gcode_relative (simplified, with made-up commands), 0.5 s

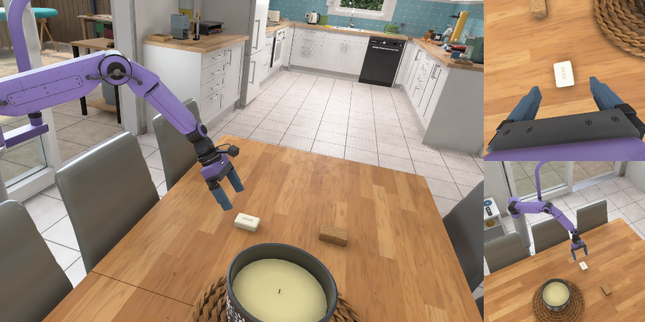R 598 298 91, 58 0 -82, 0 -100 0, 94. Camera 829 -464 633, -24 85 -47, 94 32 9

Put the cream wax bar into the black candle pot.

G91 G1 X13.7 Y3.6 Z-20.2 A0.0 B-0.4 C0.2 S94.0
